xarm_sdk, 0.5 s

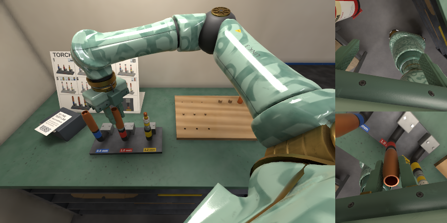R 504 -126 185, -2 -1 -100, 25 -97 0, 27. L 383 290 298, 0 0 -100, 0 -100 0, 110. Base. Head -40 44. Camera 156 -53 512, 55 -46 -69, -64 -77 0
right.set_servo_cartesian([503.8, -125.7, 184.6, 179.9, 1.1, 14.6])
right.set_gripper_position(205)
left.set_servo_cartesian([383.1, 290.3, 298.4, 179.9, 0.0, 0.1])
left.set_gripper_position(850)
base.move(0.0, 0.0, 0.0)
head.move(-40.0, 43.9)

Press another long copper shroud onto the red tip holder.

right.set_servo_cartesian([503.7, -125.6, 172.6, 179.9, 1.1, 14.6])
right.set_gripper_position(0)
left.set_servo_cartesian([382.9, 290.1, 298.6, 179.9, 0.0, 0.1])
base.move(0.0, 0.1, 0.0)
